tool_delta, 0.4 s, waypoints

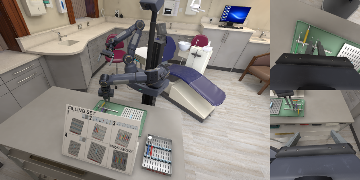R -272 525 1128, -30 64 -71, -95 -15 26, 110. L -189 682 755, -3 98 18, 100 3 0, 17. Base. Camera 758, 3 60 80, 100 -5 0

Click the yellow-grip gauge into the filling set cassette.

R500500500500500500500 L515460528491500528500 B500500500
